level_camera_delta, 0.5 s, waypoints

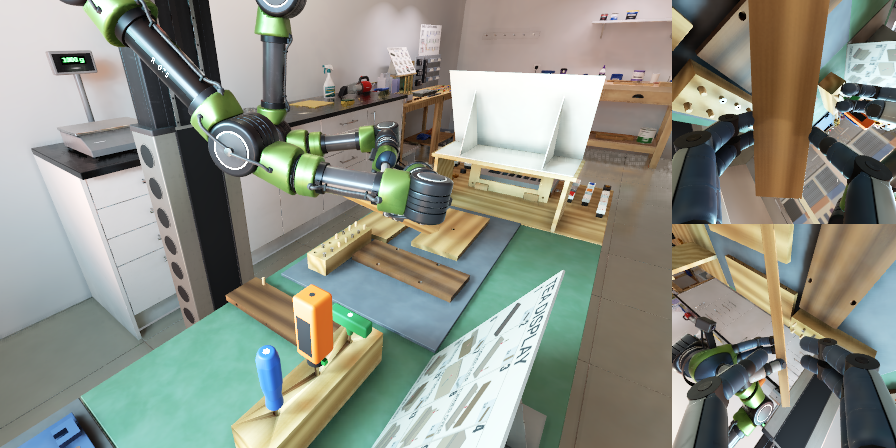R 137 337 763, -18 65 74, -35 66 -67, 35, tips 0 -26 145, 12 25 147, -12 25 147. L 90 363 838, -32 69 -64, 21 -61 -76, 53, tips 0 33 144, 12 -37 146, -12 -36 146. Base. Camera 534, -1 46 89, 100 1 0

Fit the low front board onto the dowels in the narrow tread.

R500500500500500500501t500499500i500500500m500500500 L497494486494505500485t500458481i500541486m500540486 B500500500
